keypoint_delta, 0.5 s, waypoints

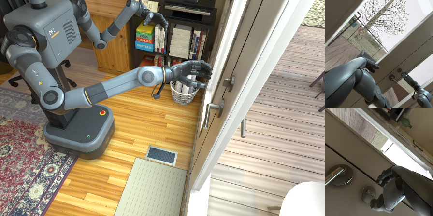R 188 476 561, 91 1 -42, 42 0 91, 45, tips 17 16 123, 26 78 125, 6 78 125, -15 78 121. L -12 523 1082, -2 7 -100, -100 3 2, 96, tips 17 13 122, 29 -106 123, 6 -107 125, -18 -107 121. Camera 1509, 4 75 65, 100 -6 0

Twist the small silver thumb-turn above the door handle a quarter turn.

R540495496507500514493500483t500507500i500490500m500490500r500490500 L500499500
